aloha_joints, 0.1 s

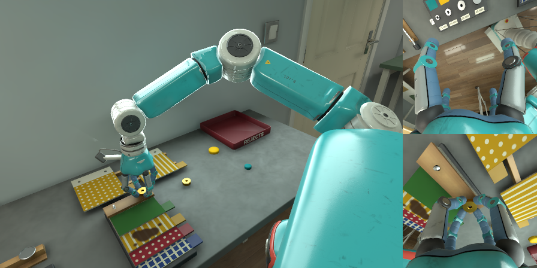R joints 118 32 -115 77 128 -65 160, 522 -83 54, 0 0 -100, -30 -95 0, 23, tips 0 -18 124, 18 0 124, 0 19 124, -18 0 124. L joints 119 78 -78 85 -62 116 -52, 429 358 320, 0 0 -100, 0 -100 0, 126, tips 0 73 123, 73 0 123, 0 -73 123, -73 0 123. Torso joints 361. Base. Camera 118 292 519, 43 -75 -50, -88 -48 -4
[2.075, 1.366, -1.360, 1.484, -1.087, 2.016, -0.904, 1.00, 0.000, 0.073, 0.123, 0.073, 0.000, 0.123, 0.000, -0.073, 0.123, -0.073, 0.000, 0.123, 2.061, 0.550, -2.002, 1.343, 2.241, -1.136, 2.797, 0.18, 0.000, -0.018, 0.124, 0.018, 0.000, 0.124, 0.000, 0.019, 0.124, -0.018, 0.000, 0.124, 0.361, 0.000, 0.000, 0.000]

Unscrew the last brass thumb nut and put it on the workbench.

[2.075, 1.366, -1.360, 1.484, -1.087, 2.016, -0.904, 1.00, 0.000, 0.073, 0.123, 0.073, 0.000, 0.123, 0.000, -0.073, 0.123, -0.073, 0.000, 0.123, 2.049, 0.551, -1.987, 1.345, 2.224, -1.140, 2.734, 0.04, 0.000, -0.004, 0.116, -0.001, 0.000, 0.112, 0.000, -0.002, 0.112, 0.002, 0.000, 0.112, 0.361, 0.000, 0.000, 0.000]
